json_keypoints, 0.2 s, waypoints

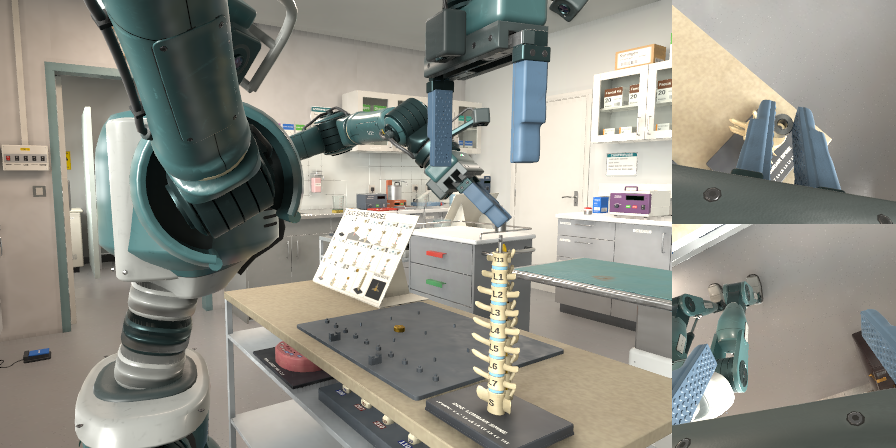R 257 -384 1255, 0 0 -100, 0 -100 0, 110. L 459 -161 1173, 47 -53 -71, -75 -66 0, 15. Base. Camera 3 -739 1233, 32 94 -10, 95 -32 -1
{"right": {"points": [257.4, -383.9, 1375.3, 257.4, -318.9, 1255.2, 257.4, -448.9, 1255.3]}, "left": {"points": [403.2, -97.6, 1258.1, 446.2, -172.4, 1172.8, 472.2, -149.3, 1172.8]}, "base": [0.0, 0.0, 0.000]}

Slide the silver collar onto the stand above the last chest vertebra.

{"right": {"points": [257.5, -383.9, 1375.5, 257.5, -318.9, 1255.5, 257.6, -448.9, 1255.5]}, "left": {"points": [403.0, -97.5, 1250.9, 447.1, -171.5, 1165.8, 471.3, -150.1, 1165.8]}, "base": [-0.1, 0.0, 0.000]}
